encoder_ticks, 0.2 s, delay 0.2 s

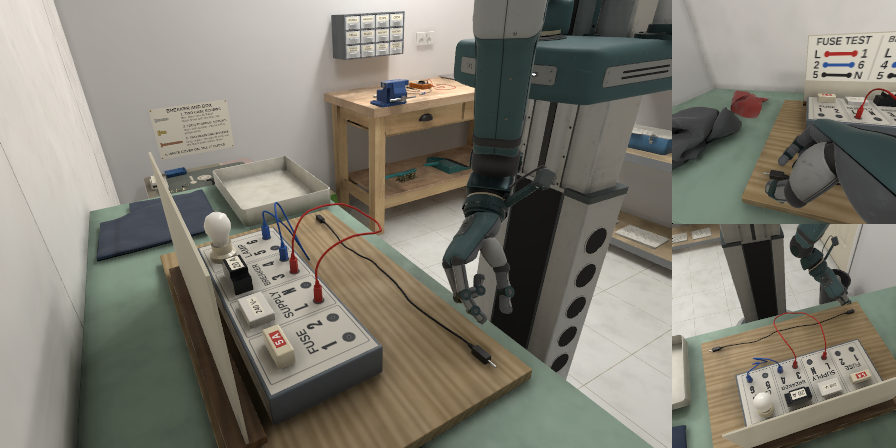R joints -40 72 134 -76 58, 335 275 86, -1 66 -75, 100 -6 -6, 14, tips 15 26 124, 15 67 125, 6 43 75. Torso joints 824. Camera 697 591 461, -34 -81 -47, -91 41 -5
1598,2868,3574,1180,2712,14,15,26,124,15,67,125,6,43,75,824

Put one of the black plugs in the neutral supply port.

1584,2935,3544,1079,2720,14,15,26,124,15,67,125,5,43,75,824
